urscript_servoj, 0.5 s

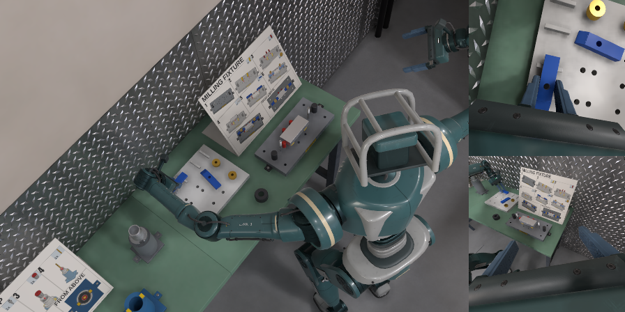R joints 4 70 58 121 -61 95 -20, 317 -352 401, 61 60 -52, 77 -60 21, 110. L joints 66 53 -60 42 -80 85 -89, 549 473 44, 14 -43 -89, -95 -31 0, 27. Torso joints 375. Base. Camera -376 571 1721, 46 -18 -87, -53 -84 -11
servoj([0.0759, 1.2131, 1.0112, 2.1083, -1.0691, 1.6596, -0.3572]) # right
rq_move(0) # right
servoj([1.1467, 0.9326, -1.0505, 0.7306, -1.3920, 1.4780, -1.5485]) # left
rq_move(192) # left
set_torso([0.375])
set_base([0.000, 0.000, 0.0000])

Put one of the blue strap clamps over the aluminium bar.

servoj([0.0762, 1.2116, 1.0131, 2.1083, -1.0687, 1.6616, -0.3572]) # right
servoj([1.1559, 0.9533, -1.0484, 0.7745, -1.3921, 1.4896, -1.5171]) # left
rq_move(221) # left
set_base([0.000, 0.000, 0.0001])
